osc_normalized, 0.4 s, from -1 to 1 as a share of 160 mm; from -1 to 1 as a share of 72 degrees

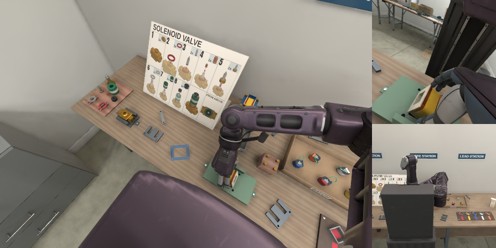R 254 -44 753, 0 -36 -93, -100 0 0, 58, tips 13 4 105, 20 74 106, 5 75 105, -8 34 56, -18 33 50. Base. Camera 107 34 1235, 42 26 -87, 53 -85 0

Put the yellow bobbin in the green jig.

[0.002, 0.001, -0.002, 0.000, 0.000, 0.000, -0.27, 0.000, 0.018, 0.003, 0.000, -0.018, 0.002, -0.002, -0.028, 0.002, 0.000, 0.000, 0.000, 0.000, 0.000, 0.000, 0.000, 0.000, 0.000]
